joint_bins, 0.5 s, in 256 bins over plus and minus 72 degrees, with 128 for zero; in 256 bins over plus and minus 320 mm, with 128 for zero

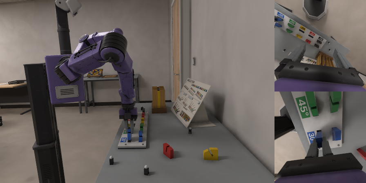R joints 124 49 27 133 66 58 -10, 343 -224 72, 0 0 -100, 94 -35 0, 18. L joints 153 47 56 116 98 109 -159, 387 176 407, 0 0 -100, 0 100 0, 94. Torso joints 818. Base. Camera 130 -1172 472, 27 95 -19, 96 -28 -5

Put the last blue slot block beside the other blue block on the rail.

124 127 129 126 127 126 129 0 128 128 128 128 128 128 128 255 128 128 128 128
